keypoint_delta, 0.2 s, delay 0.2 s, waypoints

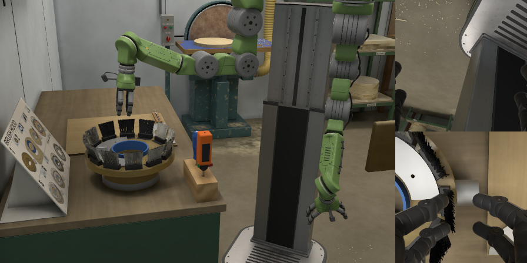R -274 534 1536, -11 99 -4, -24 1 97, 26, tips 19 -21 147, 18 21 147, -18 21 146, -18 -21 147. L 557 982 1522, 23 85 48, -97 23 6, 126, tips 18 74 147, 18 -74 147, -18 -74 147, -18 74 147. Base. Camera 1577, 1 37 93, 100 -2 0

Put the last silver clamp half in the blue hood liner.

R529545603502500507504499498t500500499i500500500m500500500r500500500 L500500500500500500500500500 B501500500
